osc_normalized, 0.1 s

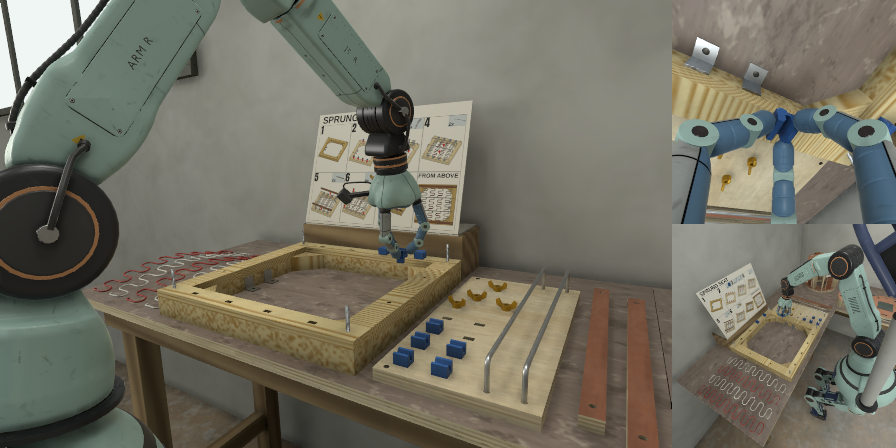R 500 -119 90, 18 -1 -98, 98 -1 18, 19, tips 0 -16 145, 16 8 145, -16 9 145. Base. Camera -200 -458 283, 81 56 -18, 56 -83 -4

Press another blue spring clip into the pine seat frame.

[0.085, 0.122, -0.002, 0.000, 0.000, 0.000, 0.95, 0.000, 0.000, 0.000, 0.000, 0.000, 0.000, 0.000, 0.000, 0.000, 0.000, 0.000, 0.000]
